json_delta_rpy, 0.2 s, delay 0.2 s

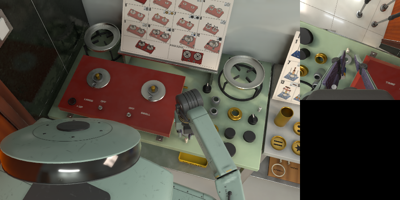R 489 -121 839, 0 0 -100, -47 88 0, 26. Base. Camera 32 -237 1918, 43 24 -87, 41 -91 -5

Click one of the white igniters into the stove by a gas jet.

{"arm": {"position": {"x": -0.5, "y": -0.4, "z": -0.9}, "rotation": {"roll": 0.2, "pitch": 0.1, "yaw": 0.0}}}
